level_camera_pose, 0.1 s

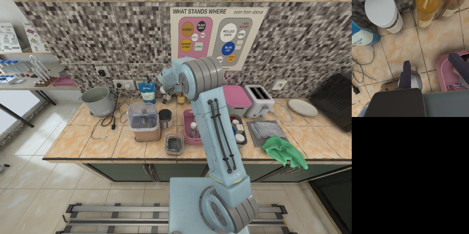R -37 492 643, 5 89 46, 100 -1 -8, 72. Base. Head 0 49. Camera 1558, 0 75 66, 100 0 0
R491623411505589546600499492072 B500500500 E500500

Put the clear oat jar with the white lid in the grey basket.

R483626424496588548600500510072
